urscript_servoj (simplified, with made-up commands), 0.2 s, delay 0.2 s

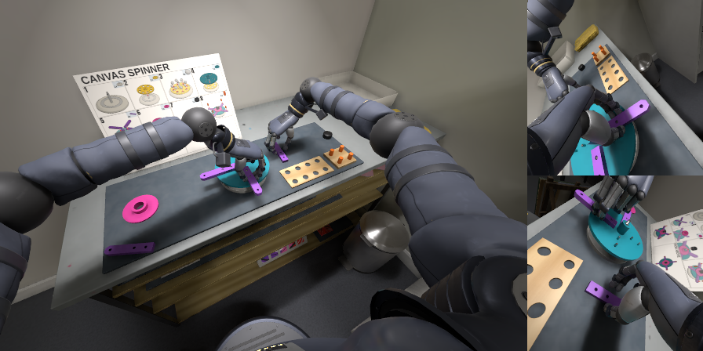R joints 83 33 -88 41 124 -82 -89, 644 -264 884, 0 -1 -100, -5 100 -1, 31, tips 15 24 124, 24 70 125, 6 70 126, -10 40 66, -21 40 59. L joints 85 12 -89 82 95 -54 -17, 515 -117 920, 0 0 -100, -11 99 0, 18, tips 15 -29 125, 24 -62 125, 7 -62 126, -10 -43 56, -22 -42 51. Torso joints 645. Base. Camera 126 -26 1355, 64 -22 -74, -32 -95 0
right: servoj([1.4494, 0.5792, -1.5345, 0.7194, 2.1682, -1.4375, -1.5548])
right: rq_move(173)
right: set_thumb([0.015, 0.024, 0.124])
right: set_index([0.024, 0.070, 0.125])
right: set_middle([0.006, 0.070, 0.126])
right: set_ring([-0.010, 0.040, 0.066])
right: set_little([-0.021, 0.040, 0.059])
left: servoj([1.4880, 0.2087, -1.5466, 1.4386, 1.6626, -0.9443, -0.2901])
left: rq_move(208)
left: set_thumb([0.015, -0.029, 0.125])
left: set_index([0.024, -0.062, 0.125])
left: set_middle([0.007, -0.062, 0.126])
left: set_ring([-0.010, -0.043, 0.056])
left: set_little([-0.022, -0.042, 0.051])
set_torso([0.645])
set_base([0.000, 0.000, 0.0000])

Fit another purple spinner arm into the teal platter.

right: servoj([1.4264, 0.5752, -1.5282, 0.7116, 2.1625, -1.4244, -1.5689])
right: set_middle([0.007, 0.070, 0.125])
right: set_ring([-0.010, 0.041, 0.065])
left: servoj([1.4871, 0.2097, -1.5462, 1.4380, 1.6629, -0.9446, -0.2919])
left: rq_move(247)
left: set_thumb([0.015, -0.043, 0.121])
left: set_index([0.023, -0.055, 0.123])
left: set_middle([0.006, -0.055, 0.123])
left: set_ring([-0.011, -0.042, 0.056])
left: set_little([-0.021, -0.042, 0.051])
set_base([0.000, 0.000, -0.0001])
